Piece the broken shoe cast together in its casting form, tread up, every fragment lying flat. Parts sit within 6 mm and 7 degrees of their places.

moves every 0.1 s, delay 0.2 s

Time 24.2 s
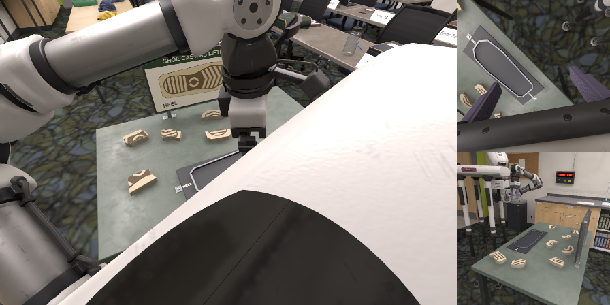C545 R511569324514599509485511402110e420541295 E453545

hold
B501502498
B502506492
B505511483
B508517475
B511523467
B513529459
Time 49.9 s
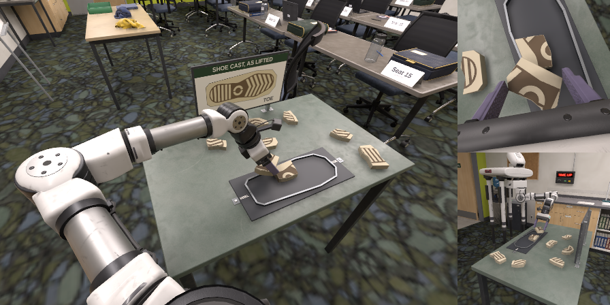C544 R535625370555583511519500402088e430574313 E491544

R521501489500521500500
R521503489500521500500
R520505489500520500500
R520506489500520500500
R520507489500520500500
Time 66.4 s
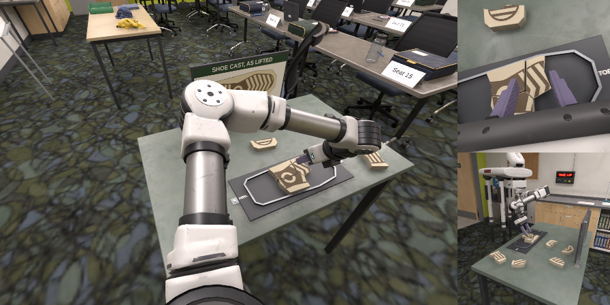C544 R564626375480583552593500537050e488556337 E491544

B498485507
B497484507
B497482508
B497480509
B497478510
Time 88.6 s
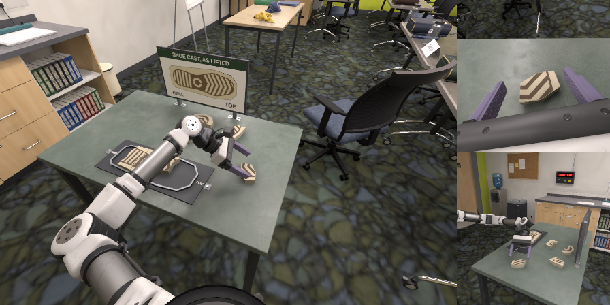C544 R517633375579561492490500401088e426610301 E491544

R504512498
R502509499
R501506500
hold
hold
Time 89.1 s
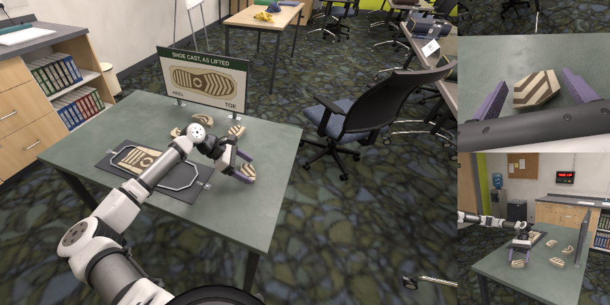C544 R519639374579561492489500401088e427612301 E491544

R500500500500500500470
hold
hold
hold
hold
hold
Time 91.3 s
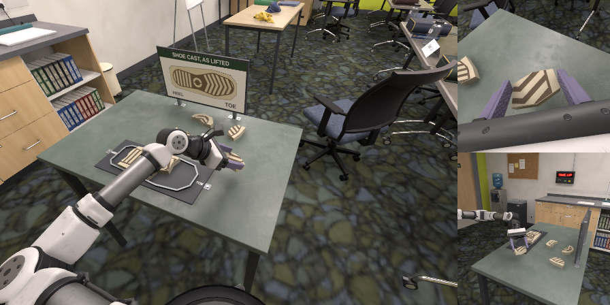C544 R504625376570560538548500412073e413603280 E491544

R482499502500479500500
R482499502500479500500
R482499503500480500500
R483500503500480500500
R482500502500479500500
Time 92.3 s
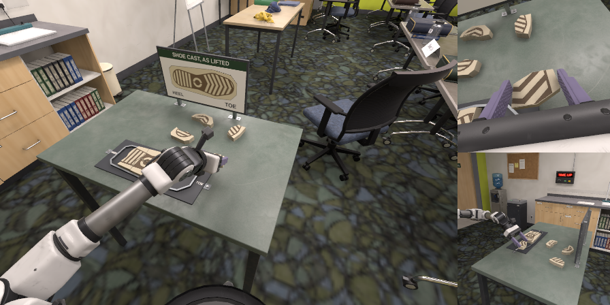C544 R486625379528560575594500465073e410604269 E491544

R482500502500480500500
R482500501500479500500
R482500501500479500500
R482500502500479500500
R483500502500480500500
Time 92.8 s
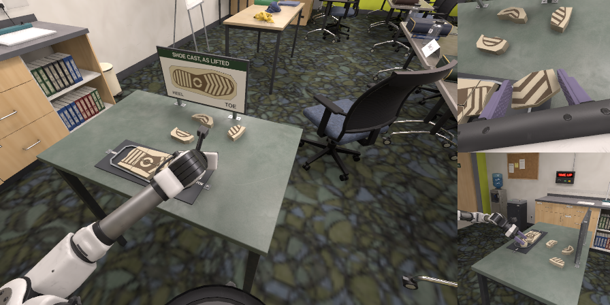C544 R477625380500560580600500501073e413611273 E491544

R482500501500480501500
R482500501500480501500
R482500501500479500500e505494521
R483501501500479500500e501480523
R482503501500479500500e499469524
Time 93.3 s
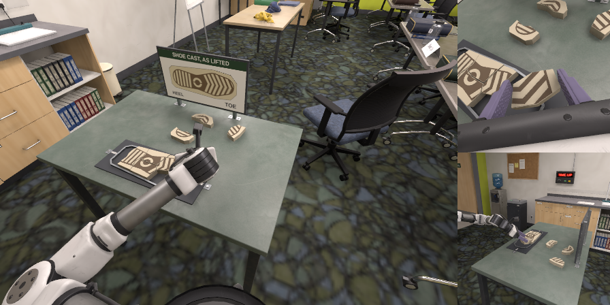C544 R468625381472560575594499535073e416612281 E491544

R482505501499480500500e499465523
R482506501499480500500e502467523
R483507500500480501500e504469523
R484507500500481500500e505474520
R486507500500484500500e506479517
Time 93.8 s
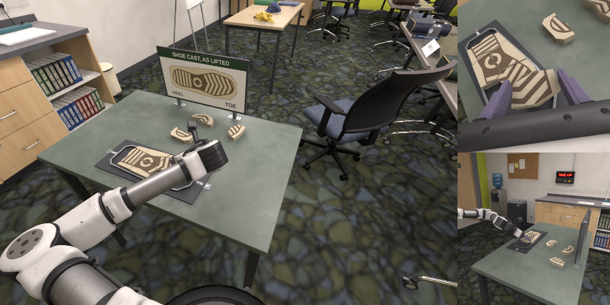C544 R459627382448561560575500566073e417597293 E491544

R490505500500488500500e505484513
R494503500500493500500e503488508
R497501500
R499500500500499500500
hold
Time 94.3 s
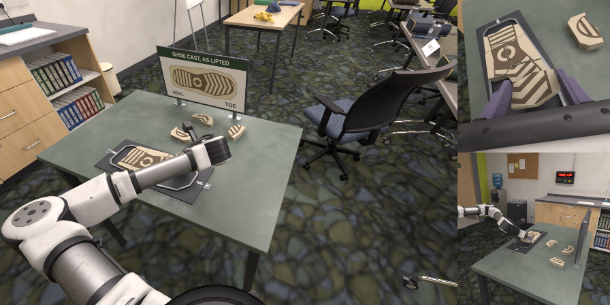C544 R455629382438561550562499578073e419589298 E491544

hold
hold
R500500500500500500504
R499502499e499492500
R498503499e499489500
R499503498e499489500
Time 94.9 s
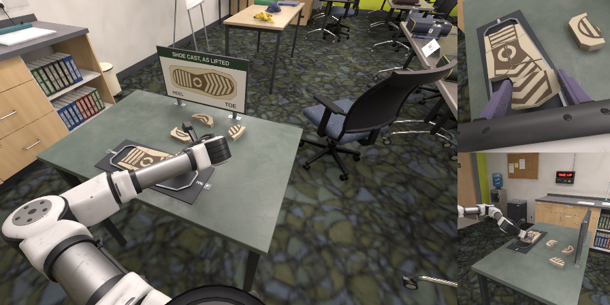C544 R455630382438561549562499579073e419588298 E491544

R499504499e500490501
R500505500e500489502
R499505500e501491502
R499505500e499491500
R498504501e499489500
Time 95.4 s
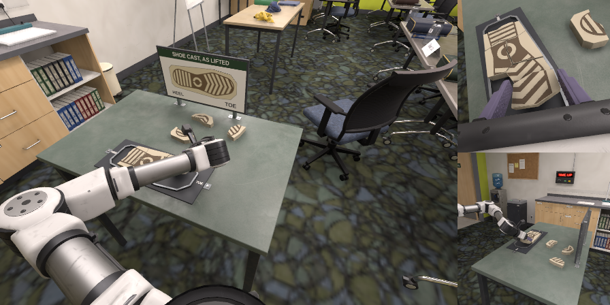C544 R454632381438561549562500579073e419583299 E491544

R498507501e500490502
R499505501499500500500e502490503
R499505500498500501500e502490506
R500504500497500502500e505489507
R501503502496500503500e507487510
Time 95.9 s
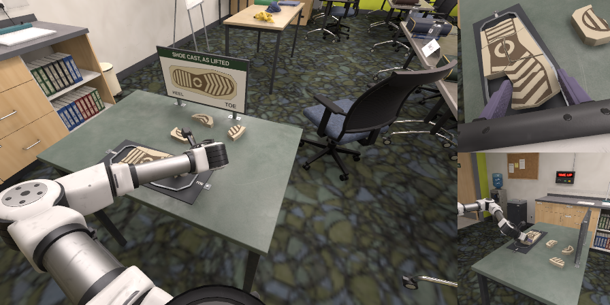C544 R453636382437561549562501579073e419579300 E491544

R501502503496500504500e508486511
R501500503497500503500e508486510
R500501501498500502510
R500501500499500500508e502494502
hold
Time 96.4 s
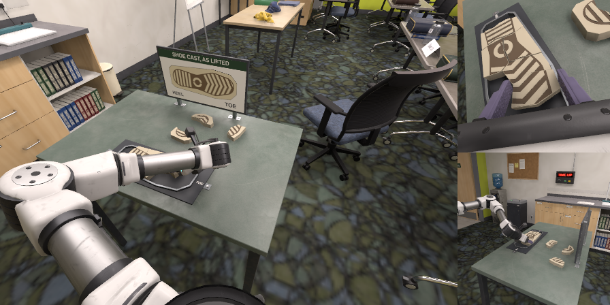C544 R454636383434560546562508578073e423573305 E491544

R500500500
hold
hold
hold
hold
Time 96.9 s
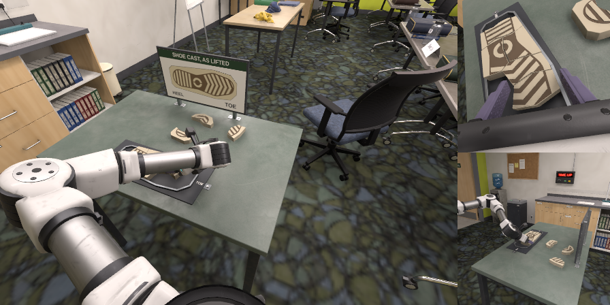C544 R454637383435561545562508578081e423572305 E491544

R500494500
R500488501
R500481506500499499500
R499479512499498498485
R498480524498496496500
R498484534497494493500
R498491544497491490500
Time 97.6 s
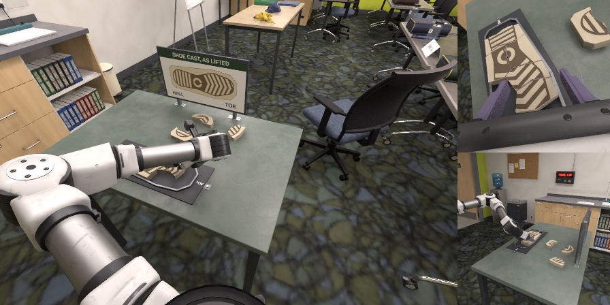C544 R454629386435562544560508579081e424568306 E491544

R497498550497490489500
R497505553497491489500
R498510552497491489500
R498511548498492490500
R498511542499493491500
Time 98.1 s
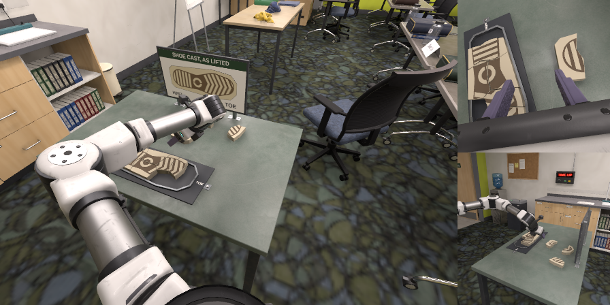C544 R453627409441575530548503587066e437574320 E491544

R498508531500495494500
R499505519500497496500
R500502509
hold
R500501500
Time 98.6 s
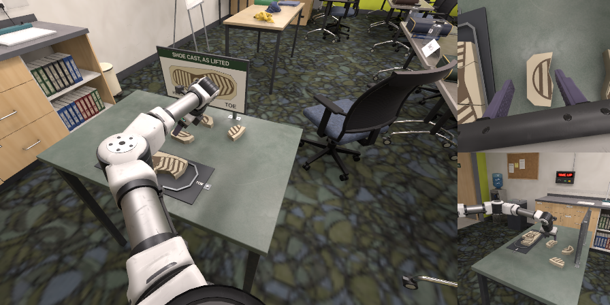C544 R452631425449583522540500592066e449578328 E491544

hold
hold
R499503501502501504496
R498506502503501508500
R496510503505502511500
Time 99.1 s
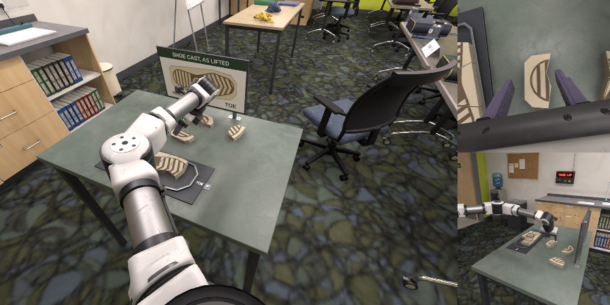C544 R452631426448583522540500592066e449578328 E491544

R495512503506502513500
R495513502506502512500
R497512502504501510500
R498509502502501506500
R499507501
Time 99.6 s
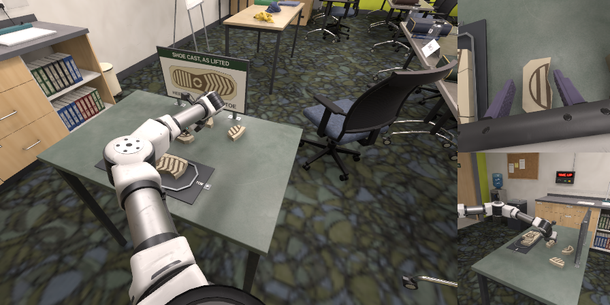C544 R450637427435569531542500591062e450581329 E491544

R499504500
hold
hold
R500500500500500500469
hold
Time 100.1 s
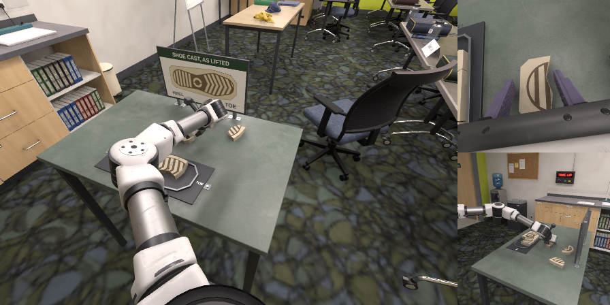C544 R450639427432566532543500590062e450582329 E491544

hold
hold
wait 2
R500497500
R500491500
R498483499500501500500
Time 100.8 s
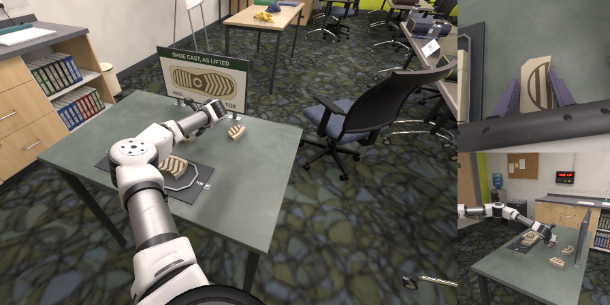C544 R450639427432566532543500590048e450582329 E491544

R496476498501503500500
R492474496501506500500
R487477493500511500500
R481483491499515500500
R478488488500518500500
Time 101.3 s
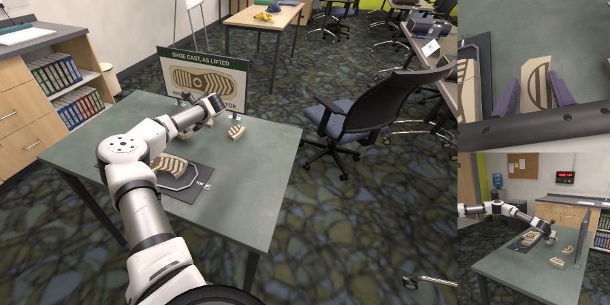C544 R448630426434566537548499588048e443575324 E491544

R477492487500519500500
R477497486500520500500
R476499487500520500500
R476500487500520499500
R476500487500520499500
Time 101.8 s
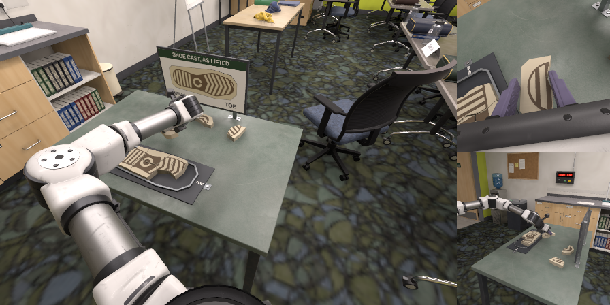C544 R437626420449566555574500568048e424571306 E491544

R477500487500520500500
R477500487500520500500
R477500487500520500500
R476501486499520499500e487492466
R476501486499521499500e490490470
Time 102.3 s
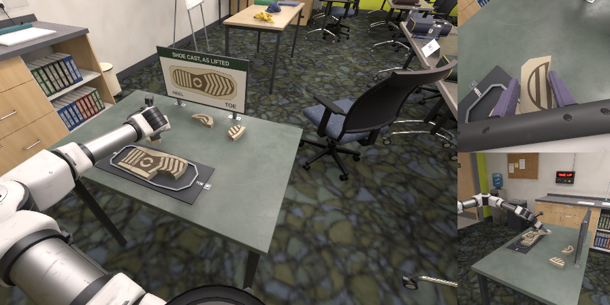C544 R425625414471566569592500538048e413570287 E491544

R476501486500521500500e492492473
R476503486500520500500e493499477
R477506486500520500500e493513479
R477507487500520500500e492533480
R479508487500519500500e492542484
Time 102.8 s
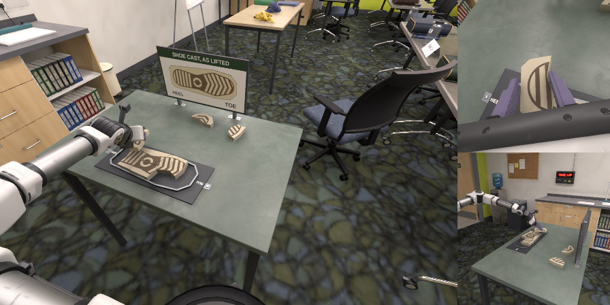C544 R413626407497566575600500504048e408569274 E491544

R481507488500518500500e497542489
R485506490501515500500e499531497
R491505494501510500500e501521498
R495502497500506500500e501509501
R498500498
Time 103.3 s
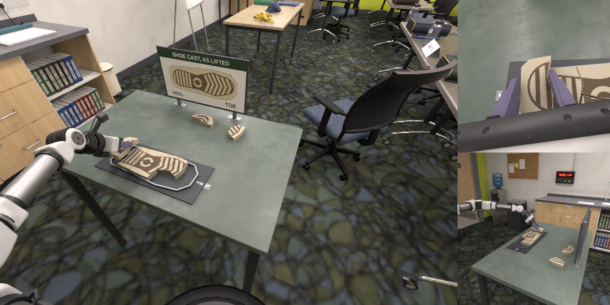C544 R403629402519566573597500475047e407585269 E491544

hold
hold
hold
R500499500500500500504
R499500500499500501500
R498501500498499501500
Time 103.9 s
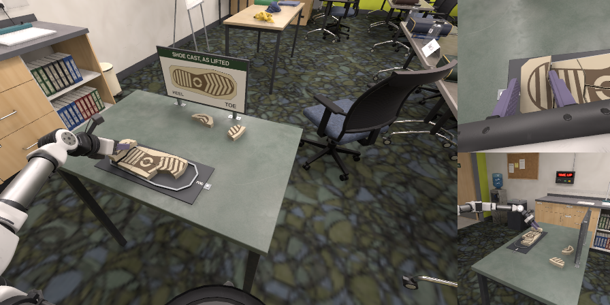C544 R402630401521566572596500472047e407587270 E491544

R499503500496499502500
R500504500495500502500
R502505500
R502506499498500501500
R502506499
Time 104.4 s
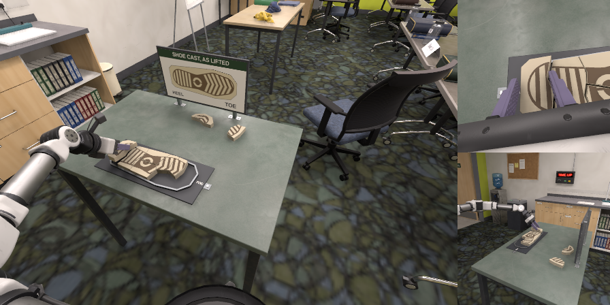C544 R402632401519571568596501472048e407584272 E491544

R501504499
R501504500
R500503500
R500502501
R501501502500500499500
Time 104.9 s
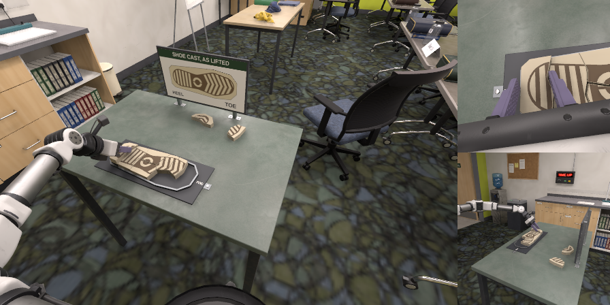C544 R402635401519571568596501472048e407585272 E491544

R500501502501500495500
R499501500502500489500
R498501499503499488500
R498502499502499491510
R499501500501500495508
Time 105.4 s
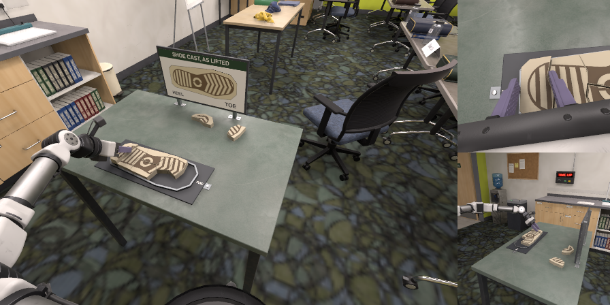C544 R402635401527567569596491472048e408590273 E491544

R500500500501500498500
hold
hold
hold
hold
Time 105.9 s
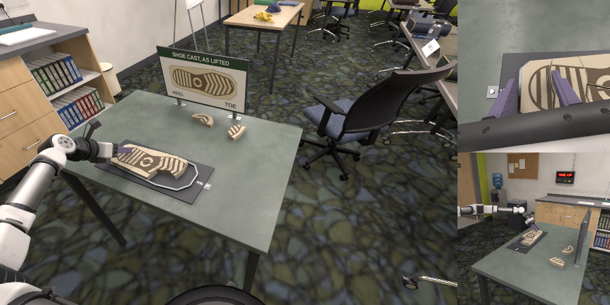C544 R402636401529565570595487473056e408592273 E491544

hold
R500494500
R501488501
R505481502500499501500
R512478504499497501540
R523478507498493501540
R533481510498490502540
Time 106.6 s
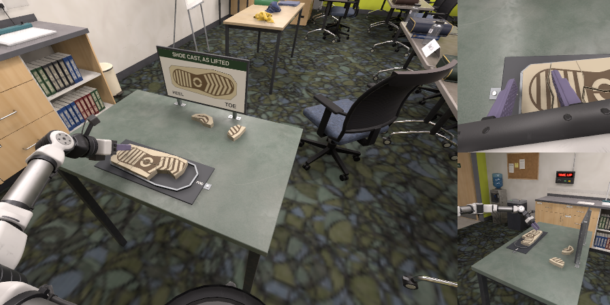C544 R403631402528566570596487474056e407587272 E491544

R544486513498487502540
R550491515497485502528
R553496516496484502500
R552498516496484502500e524444536
R552499516497484502500e522470537
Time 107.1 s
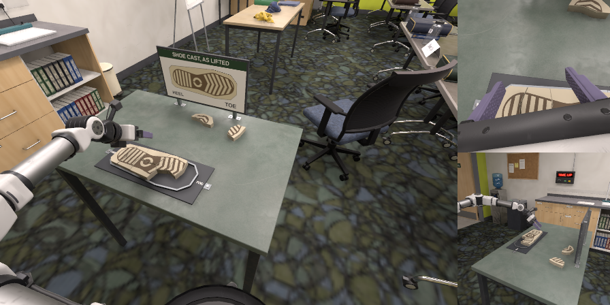C544 R423623407512569571599490494103e411562279 E491544

R553500516497484501500e521488538
R553500517496483501500
R552500517496483501500
R552499516496484501500
R552500515496484501500
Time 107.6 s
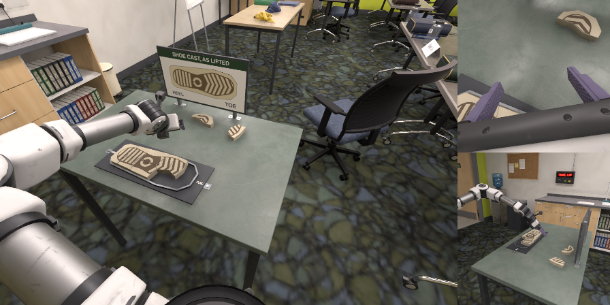C544 R450623415490574566597493522103e423553298 E491544

R553501516496484501500
R553503516496484500500
R553505516496484500500e550505544
R553506515496484500500
R554508515496484500500
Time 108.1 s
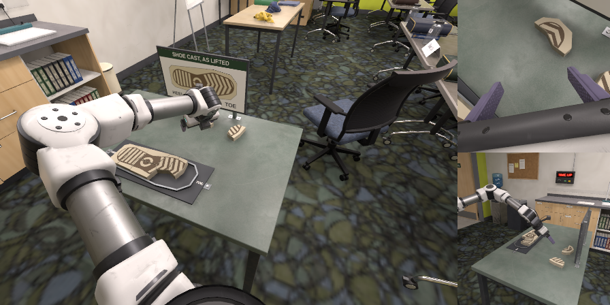C544 R476624422473578556588496548103e444554321 E491544

R552511515496484500500
R547511514497485500500
R541510512497487499500
R529507509498491499500
R519505505499495499500
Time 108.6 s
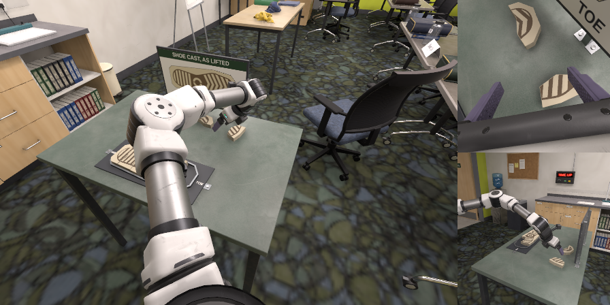C544 R502629429460582541571500570103e473563336 E491544

R508502502500498500500
hold
hold
hold
R500504501500499500495
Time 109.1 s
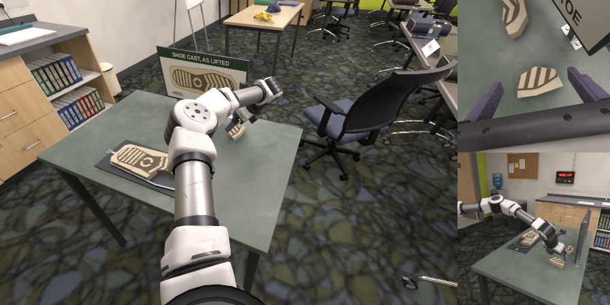C544 R509631431458583537566500575103e480566338 E491544

R499508502
R498512503500499500500
R497513504501498500500
R498513504
R499513503
R499511501500499500500
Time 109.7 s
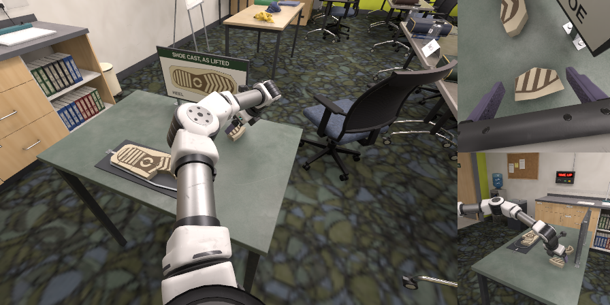C544 R508635432457583536564500577098e482569339 E491544

R500508500
hold
hold
hold
R500500500500500500468
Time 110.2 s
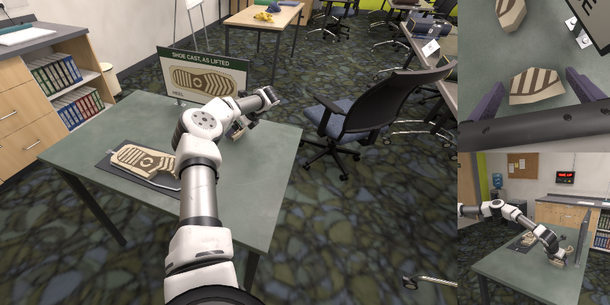C544 R508639433457583536564500577098e482572339 E491544

hold
hold
hold
hold
hold
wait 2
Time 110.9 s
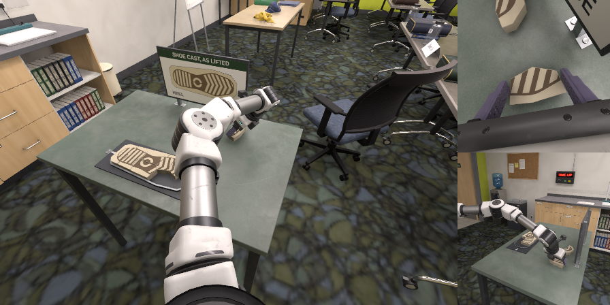C544 R508639433457583536563500577083e482572339 E491544

R500496500
R500489500
R498481498500501500500
R495476495500503500500
R488475489500507500500
R481478482500511500500
R474483475500515500500
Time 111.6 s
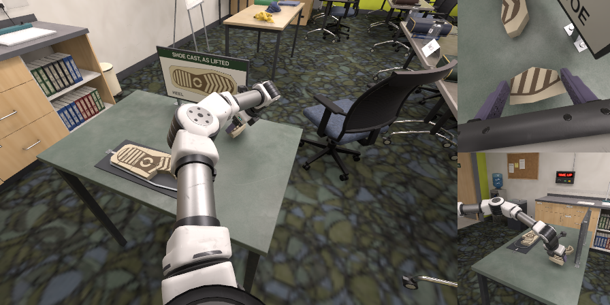C544 R507632431458583537566500575083e477565338 E491544

R469488469499518499500
R466493465499520499500
R466496464499521500500
R467499464499521500500e443492457
R466500464499521500500e444502454
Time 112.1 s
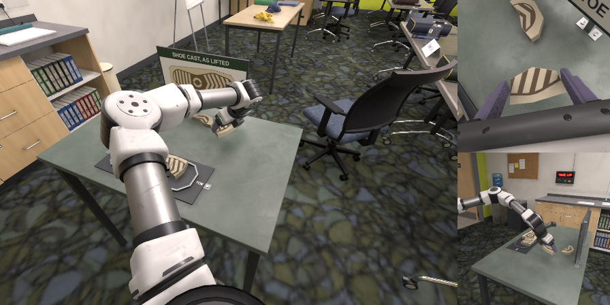C544 R492625418470583548585500553083e448553323 E491544

R466501465500521499500
R466500465500521499500
R466500465500521500500
R466500464500521500500
R466502464500521500500
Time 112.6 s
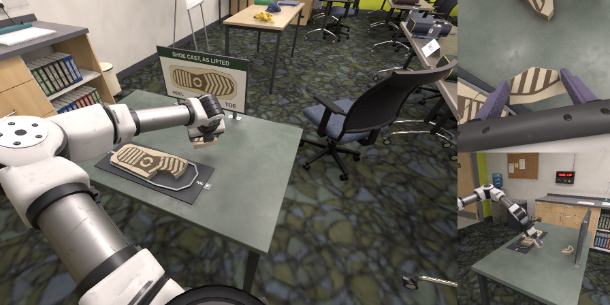C544 R475625400489583555598500520083e423552298 E491544

R466503464499520499500
R466506465499520499500
R467507465500521500500
R468508466500520500500
R472507469500518500500
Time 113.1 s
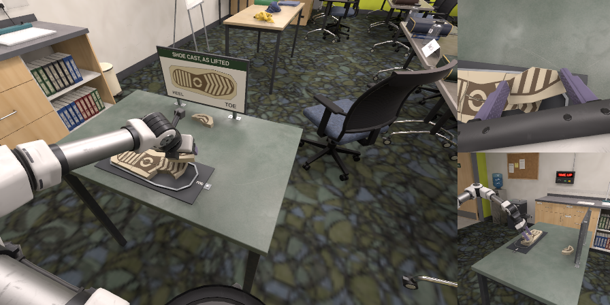C544 R458627383509583555599500484083e410555270 E491544

R478506476500514500500
R485505484500510500500
R492503491500506500500
R497501496
R499500499
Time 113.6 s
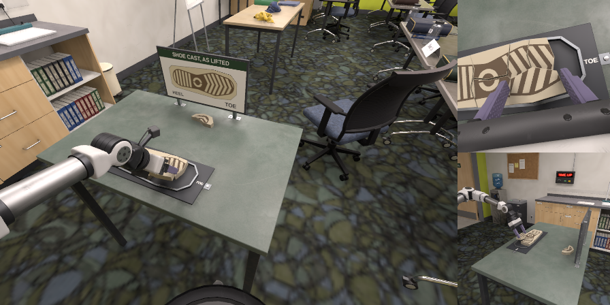C544 R446630370522583552592500460083e406562255 E491544

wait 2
R500501500500500500504
R500503499
R501505498
R501506498
R500506499
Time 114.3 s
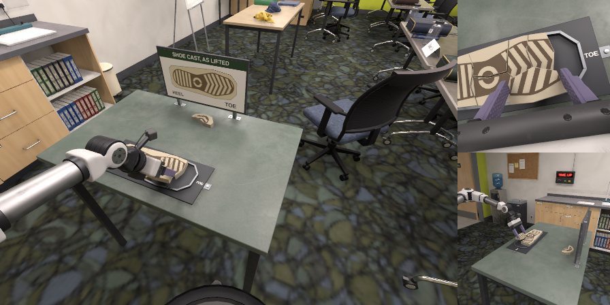C544 R445631370523583551591500459083e406563255 E491544

R500505501
R499504503
R499504503
R499505503
R500506502
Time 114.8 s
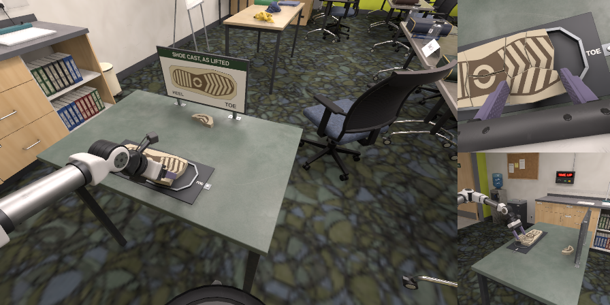C544 R445634370523583552591500459083e406564256 E491544

R500506501500499501500
R500505500501499503500
R500502499502500505500
R500501499502501505500
R500501499501500504500
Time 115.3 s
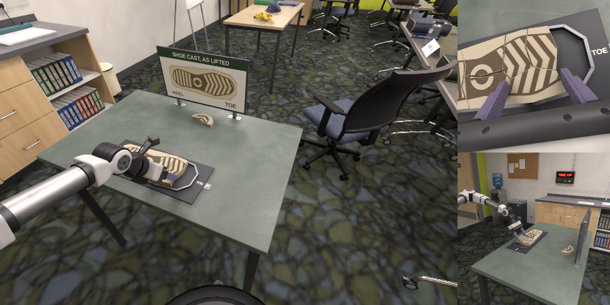C544 R445636371520583553592503460083e406564257 E491544

R500501499501500503510
R501501500501500501508
R500500500
hold
hold
